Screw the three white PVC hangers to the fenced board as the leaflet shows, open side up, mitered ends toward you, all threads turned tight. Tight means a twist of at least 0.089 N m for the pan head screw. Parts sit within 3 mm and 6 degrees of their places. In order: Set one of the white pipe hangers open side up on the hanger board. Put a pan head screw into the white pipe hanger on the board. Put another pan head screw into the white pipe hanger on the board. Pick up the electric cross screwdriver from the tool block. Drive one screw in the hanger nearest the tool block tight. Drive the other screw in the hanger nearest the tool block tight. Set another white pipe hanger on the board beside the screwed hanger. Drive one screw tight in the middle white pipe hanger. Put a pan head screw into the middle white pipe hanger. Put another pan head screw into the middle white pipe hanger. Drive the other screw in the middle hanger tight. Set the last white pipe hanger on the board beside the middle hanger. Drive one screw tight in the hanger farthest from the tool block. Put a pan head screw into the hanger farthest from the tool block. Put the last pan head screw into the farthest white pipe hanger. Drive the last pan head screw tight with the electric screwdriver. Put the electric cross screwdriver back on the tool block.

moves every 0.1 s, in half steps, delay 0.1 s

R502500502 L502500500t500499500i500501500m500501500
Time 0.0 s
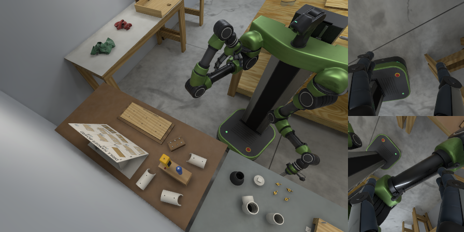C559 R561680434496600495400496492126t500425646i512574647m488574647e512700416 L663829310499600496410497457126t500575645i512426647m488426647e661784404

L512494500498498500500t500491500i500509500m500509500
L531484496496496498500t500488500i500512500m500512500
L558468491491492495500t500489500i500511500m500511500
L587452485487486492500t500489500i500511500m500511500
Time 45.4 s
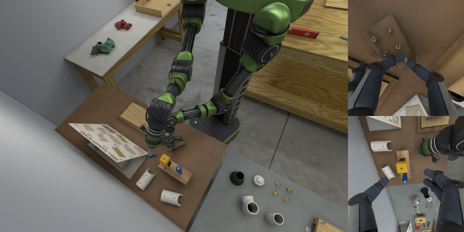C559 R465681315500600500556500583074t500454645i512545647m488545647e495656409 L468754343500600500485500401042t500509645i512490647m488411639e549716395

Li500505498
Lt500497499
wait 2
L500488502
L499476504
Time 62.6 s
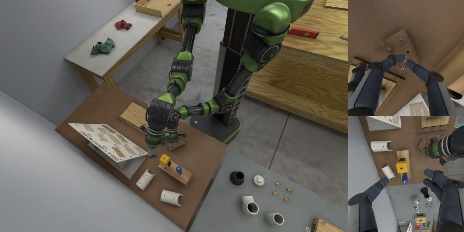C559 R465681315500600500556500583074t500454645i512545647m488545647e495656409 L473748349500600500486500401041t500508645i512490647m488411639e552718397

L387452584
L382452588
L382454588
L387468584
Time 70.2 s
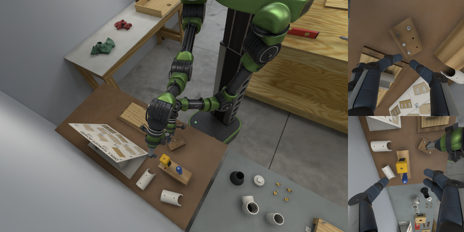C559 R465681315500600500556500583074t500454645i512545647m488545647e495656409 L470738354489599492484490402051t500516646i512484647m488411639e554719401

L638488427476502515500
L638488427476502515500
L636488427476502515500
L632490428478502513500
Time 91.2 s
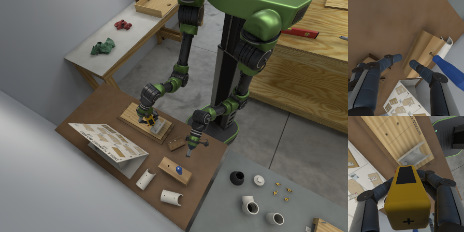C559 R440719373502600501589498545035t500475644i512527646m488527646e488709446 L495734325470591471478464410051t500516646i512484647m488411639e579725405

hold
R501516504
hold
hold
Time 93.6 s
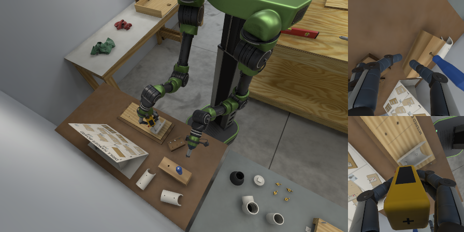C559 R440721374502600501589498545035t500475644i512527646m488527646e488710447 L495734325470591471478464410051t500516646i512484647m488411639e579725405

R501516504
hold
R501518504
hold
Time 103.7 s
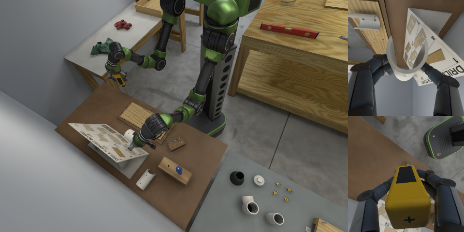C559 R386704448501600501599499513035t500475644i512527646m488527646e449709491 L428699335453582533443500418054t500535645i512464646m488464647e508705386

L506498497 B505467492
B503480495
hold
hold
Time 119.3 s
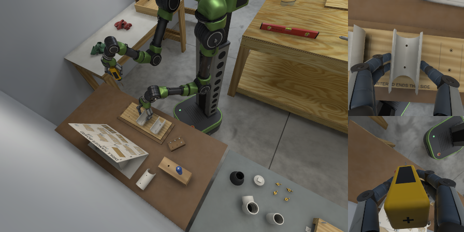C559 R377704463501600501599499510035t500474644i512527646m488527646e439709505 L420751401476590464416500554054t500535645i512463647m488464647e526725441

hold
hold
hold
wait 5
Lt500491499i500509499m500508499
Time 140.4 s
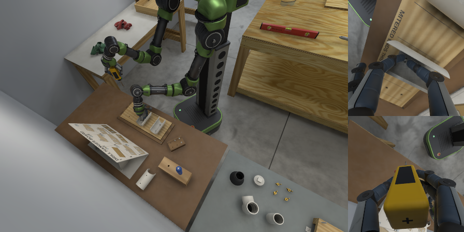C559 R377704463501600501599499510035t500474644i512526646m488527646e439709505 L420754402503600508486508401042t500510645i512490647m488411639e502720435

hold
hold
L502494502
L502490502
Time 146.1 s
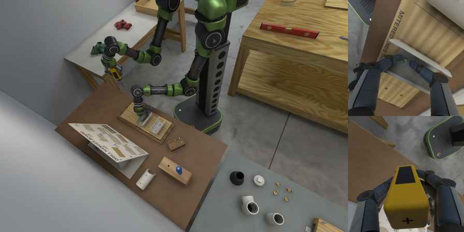C559 R376704463501600501599499510035t500474644i512526646m488527646e439709505 L420754402503600508486508401050t500515644i512485646m488410639e502720436

Lt500502502m500501500
Lt500499501m500502501
Lt500497501
Lt500497501
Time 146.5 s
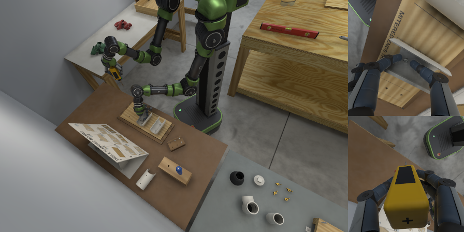C559 R377704463501600501599499510035t500474644i512526646m488527646e439709505 L420754402503600508486508401052t500517645i512484647m488410638e502720436

Lt500497501
hold
Lt500501500
Lt500503499
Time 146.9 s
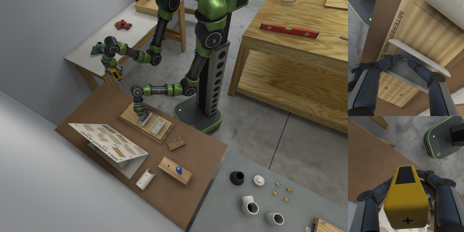C559 R377704463501600501599499510035t500474644i512526646m488527646e439709505 L420754402503600508486508401048t500513646i512484647m488410638e502720436

Lt500505498
L502492500t500506498
L502480500t500506499
L502460500t500503501
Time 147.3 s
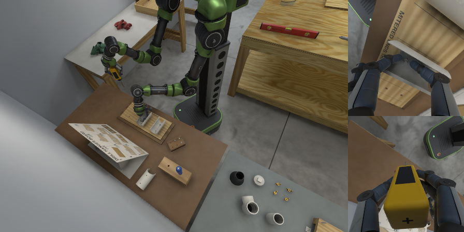C559 R377704463501600501599499510035t500474644i512526646m488527646e439709505 L420754402503600508486508401053t500518644i512484647m488410638e502720436

L502442500t500499501
L518426486t500497501
L540418467498498500500t500497501
L568426442498496500500t500498501
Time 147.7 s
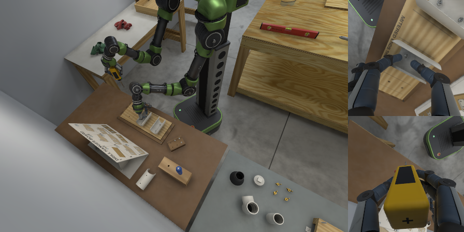C559 R377704463501600501599499510035t500474644i512526646m488527646e439709505 L420747402503600508486508401054t500518645i512484647m488410638e501719435

L590442423496494501500
L606462409496494501500t500499500
L615476402494494501500
L617490400494494501500
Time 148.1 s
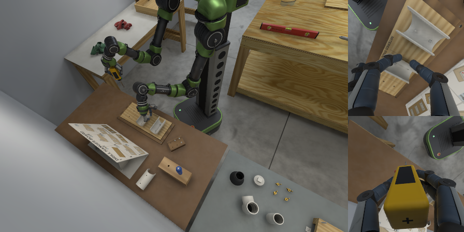C559 R377704463501600501599499510035t500474644i512526646m488527646e439709505 L432737391502600506488507401052t500516646i512484647m488410638e505720433

L617498400494494501500
L616508400494494501500
L616516400494494501500
L615524402494494499500
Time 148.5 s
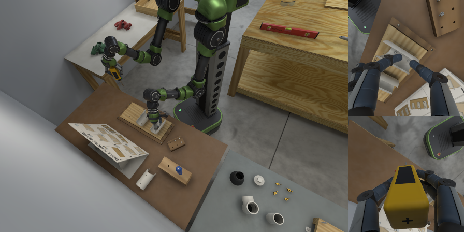C559 R377704463501600501599499510035t500474644i512526646m488527646e439709505 L451737373501600504492504400052t500516646i512484647m488410638e514722431

L613532403494494501500
L599536416494494501500
L581536432496494501500
L556534455
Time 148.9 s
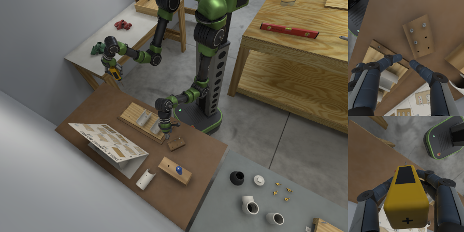C559 R377704463501600501599499510035t500474644i512526646m488527646e439709505 L467742358500600501495501400052t500516646i512484647m488411638e521724432

L534534474
L515532490
L508526497
L504518501
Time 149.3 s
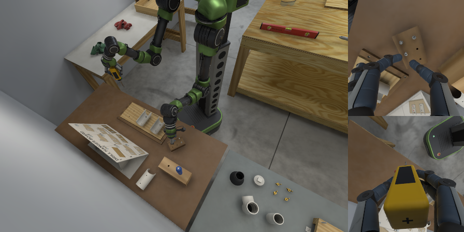C559 R377704463501600501599499510035t500474644i512526646m488527646e439709505 L472747354500600501496501400052t500516646i512484647m488410638e524724433

hold
hold
hold
hold
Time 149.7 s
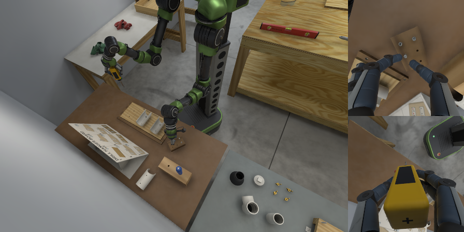C559 R377704463501600501599499510035t500474644i512526646m488527646e439709505 L473749353500600501496501400052t500516646i512484647m488410638e524724434

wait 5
L500508502
L499520504
L501526504
L501524504498500500500
L502518502
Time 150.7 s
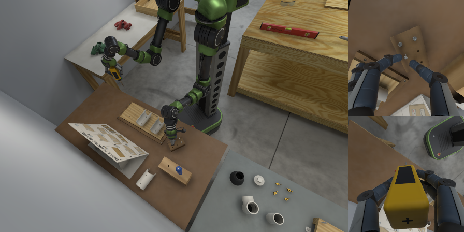C559 R377704463501600501599499510035t500474644i512526646m488527646e439709505 L472751354500600501496501400052t500516646i512484647m488410638e525724434

L500512502
L502508502
hold
hold
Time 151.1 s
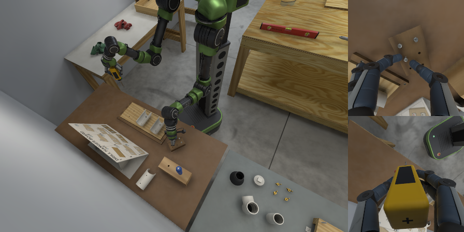C559 R377704463501600501599499510035t500474644i512526646m488527646e439709505 L472754354500600500496500400052t500516646i512484647m488410638e526724435

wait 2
Lt500496500i500503500
hold
Lt500496500
Lt500496500i500503500
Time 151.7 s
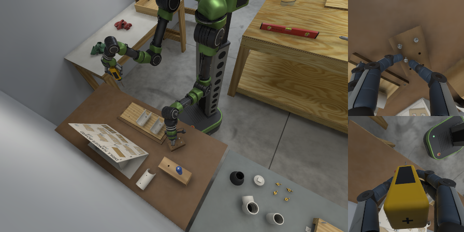C559 R377704463501600501599499510035t500474644i512526646m488527646e439709505 L473754354500600500496500400048t500513646i512486647m488410638e526724435

Li500503500
Li500503500
Li500503500
Lt500499500i500504500
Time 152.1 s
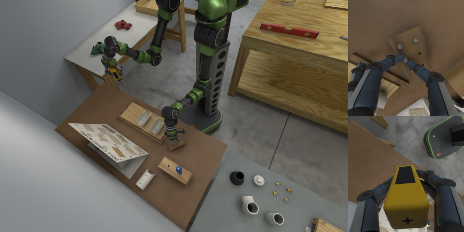C559 R377704463501600501599499510035t500474644i512526646m488527646e439709505 L473754354500600500496500400043t500510646i512488647m488410638e526724435

Lt500498499
Lt500497499i500504499
Li500504498
Lt500496499i500505498
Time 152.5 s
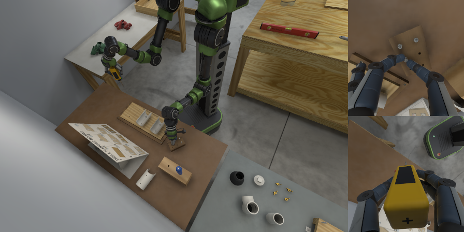C559 R377704463501600501599499510035t500474644i512526646m488527646e439709505 L473754354500600500496500400042t500510646i512490647m488410638e526724435

hold
hold
L500486502
L499474504
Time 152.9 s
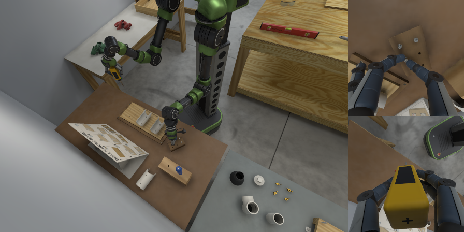C559 R377704463501600501599499510035t500474644i512526646m488527646e439709505 L473754354500600500496500400041t500509646i512490647m488410638e526724435

L491458509
L476448517
L447440534500502500500
L417436552500504498500
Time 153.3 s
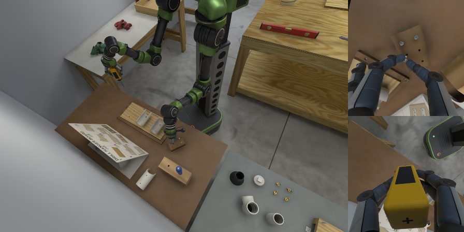C559 R377704463501600501599499510035t500474644i512526646m488527646e439709505 L471749355500600500496500400041t500509646i512490647m488410638e525724434

L395438567500506498500
L380440573500506500500
L375448579502506500500
L371454580502506500500
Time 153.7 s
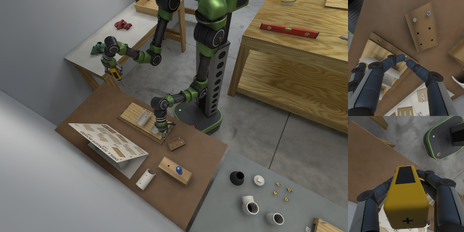C559 R377704463501600501599499510035t500474644i512526646m488527646e439709505 L460741362501600499494499400041t500509646i512490647m488411639e518723431

L371462580502506500500
L369470582502508500500
L367480582
L367490582500508502500
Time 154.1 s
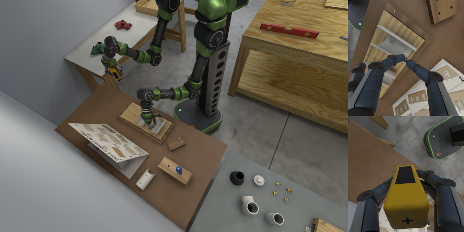C559 R377704463501600501599499510035t500474644i512526646m488527646e439709505 L438734375501600500490500400041t500509646i512490647m488411639e506720429

L373512579
L388532571500506502500
L421552552
L456562531
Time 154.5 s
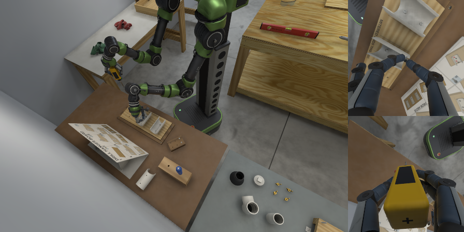C559 R377704463501600501599499510035t500474644i512526646m488527646e439709505 L418735387501600500487500401041t500509646i512490647m488411638e494716430

L484560514
L497552506
L502538502
L502528500
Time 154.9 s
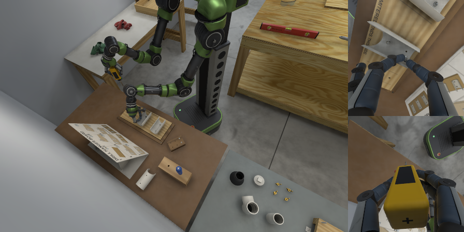C559 R377704463501600501599499510035t500474644i512526646m488527646e439709505 L412744391501600500486500401041t500509646i512490647m488411639e493716432

L502516500
hold
hold
hold
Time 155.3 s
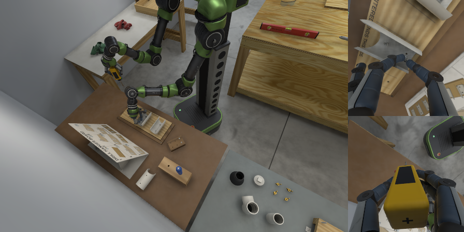C559 R377704463501600501599499510035t500474644i512526646m488527646e439709505 L412748391500600500486500401041t500509646i512490647m488411639e494716432

hold
hold
hold
L502498500
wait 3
L504498501
hold
hold
L502498500
L502502500502500498500
L502510498508500497500
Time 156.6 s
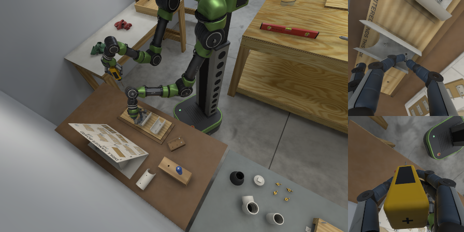C559 R377704463501600501599499510035t500474644i512526646m488527646e439709505 L412748391500600500486500401041t500509646i512490647m488411639e495716432

L502516496513500496500
L502520496
L502518498
L502516500
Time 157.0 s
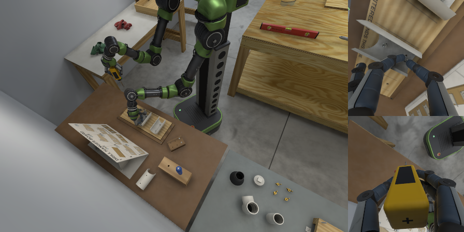C559 R377704463501600501599499510035t500474644i512526646m488527646e439709505 L412750391502600505486505401041t500509646i512490647m488411639e493716431

L502510500
hold
L502502500
hold
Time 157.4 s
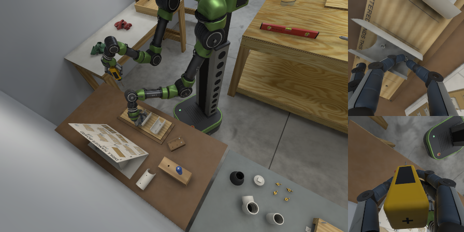C559 R377704463501600501599499510035t500474644i512526646m488527646e439709505 L412752391502600506486506401041t500509646i512490647m488411638e494716431

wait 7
L502500502
L501504504
L501506504
L502508502
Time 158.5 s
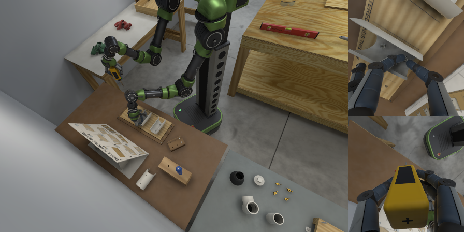C559 R377704463501600501599499510035t500474644i512526646m488527646e439709505 L412752391502600506486506401041t500509646i512490647m488411638e494716431

Ri500471488m500472490
hold
hold
hold
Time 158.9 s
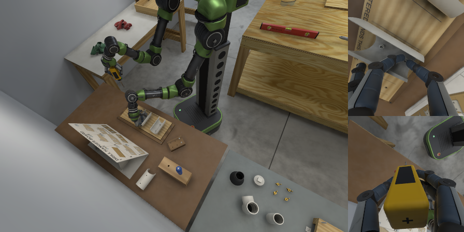C559 R377704463501600501599499510035t500474644i512526646m488527646e439709505 L412754391502600506486506401041t500509646i512490647m488411639e494716431

Lt500503499i500497499
hold
Lt500503499
Lt500504500i500496500
L502498502502502500500t500505501
hold
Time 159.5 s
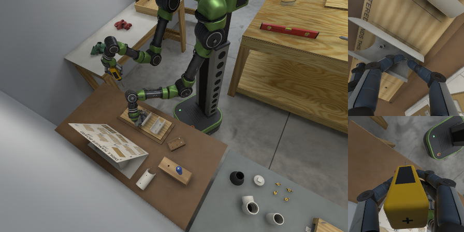C559 R377704463501600501599499510035t500474644i512526646m488527646e439709505 L412754391502600506486506401047t500512645i512487646m488411639e494716431

hold
hold
hold
R516496484500496500500 L502488500
R533496462500494500500 L502476500
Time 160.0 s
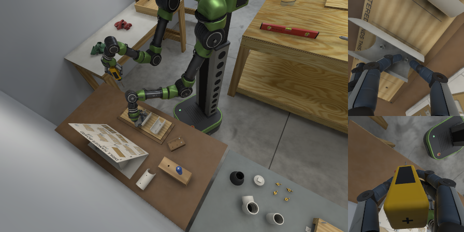C559 R377704463501600501599499510035t500474644i512526646m488527646e439709505 L412754391503600506485507401052t500516646i512484647m488411638e494716431

R555496430500488500500 L502456500
R574496407500484500500 L504442497498498502500
R589494388498480500500 L517430474495488507500
R596494381498480500500 L533430446492474513500
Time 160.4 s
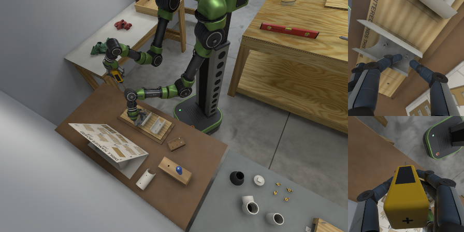C559 R381704457501600501599499514035t500474644i512526646m488527646e442708501 L412750391502600506485507401052t500516646i512484647m488411638e493716430

R598494379498478500500 L551444412489460521500
R598494377498478500500 L564464391487450527500
R596494377498478500500 L570480378484446530500
R596496377498478500500 L573486372482444532500
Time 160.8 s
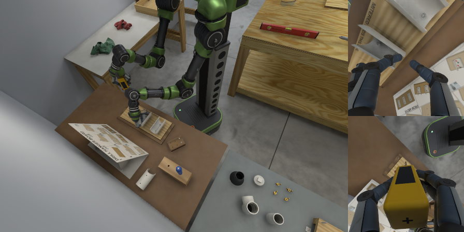C559 R396703436501600500597499526035t500474644i512526646m488527646e448706493 L418740380492600501502501400052t500516646i512484647m488411638e496716428

R596494377498478500500 L573490370482442532500
R596496379498478500500 L573490370482442532500
R591500387498480500500 L573490370482440532500
R581508401498482500500 L573490372480440532500
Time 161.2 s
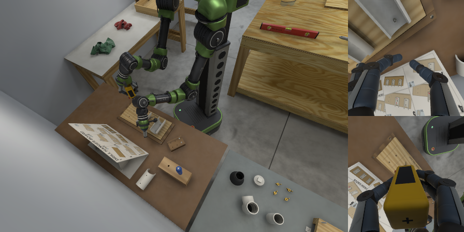C559 R410703416501600500593499537035t500474644i512526646m488527646e454702484 L428738359477597488532496405052t500516646i512484647m488411639e503718425

R559524431 L573490372480440532500
R535538460498492500500 L572492376480442530500
R516542484 L565492387482448528500
R506538497 L557492402485454524500
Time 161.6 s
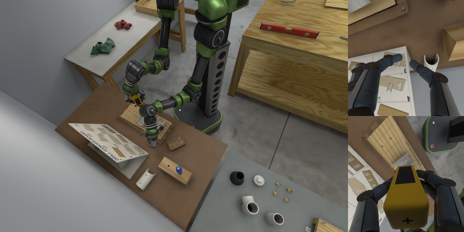C559 R421706403501600500590499544035t500474644i512526646m488527646e458699478 L438737339467590471560496420052t500516646i512484647m488411639e507719422

R502528500 L544492423487464521500
R502520502 L534494442490472515500
L523494465493482509500
R501504504
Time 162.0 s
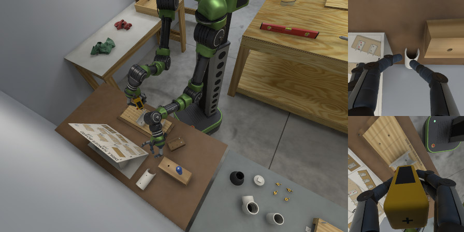C559 R421712402501600500589499545035t500474644i512526646m488527646e459701480 L445736324465583458576500435052t500516646i512484647m488411639e508718418

L505498495
L502498500
hold
hold
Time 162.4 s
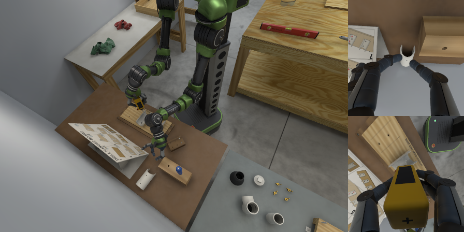C559 R421713402501600500589499545035t500474644i512526646m488527646e460702481 L446736322465582455579500439052t500516646i512484647m488411639e508718418

hold
hold
L499496506
hold
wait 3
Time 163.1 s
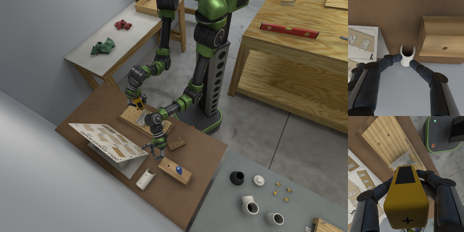C559 R421713402501600500589499545035t500474644i512526646m488527646e460702481 L446736322465582455579500439052t500516646i512484647m488411639e508718418

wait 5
R501508504
R501520504500500498500
R501528504
R499524504
R499518504498500500500
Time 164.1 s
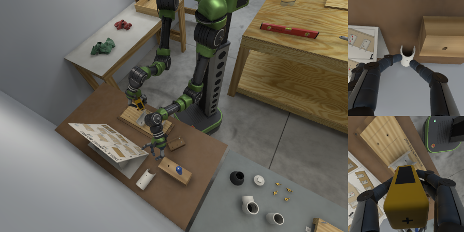C559 R421716402502600500589498545035t500474644i512526646m488527646e460702482 L446736322465582455579500439052t500516646i512484647m488411639e508718418

R501512504
hold
hold
hold
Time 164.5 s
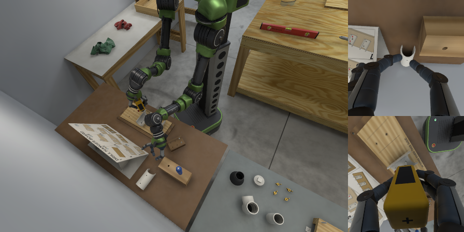C559 R421719402502600499589498545035t500474644i512526646m488527646e460704483 L446736322465582455579500439052t500516646i512484647m488411639e508718418

hold
R500500502
R500506502
R500510502
R502514502
R501514504
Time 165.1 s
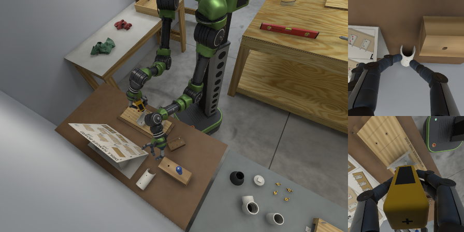C559 R421719402502600499589499545035t500474644i512526646m488527646e460704483 L446736322465582455579500439052t500516646i512484647m488411639e508718418

R501516504
hold
R499516504
R501516504
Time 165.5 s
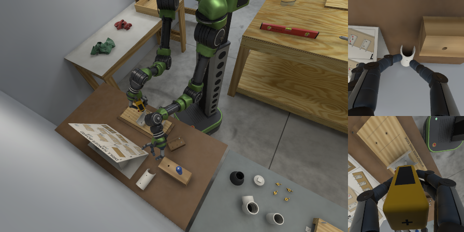C559 R421719402502600499589499545035t500474644i512526645m488527646e460704483 L446736322465582455579500439052t500516646i512484647m488411639e508718418

R501516504
R501516504
hold
R501516506
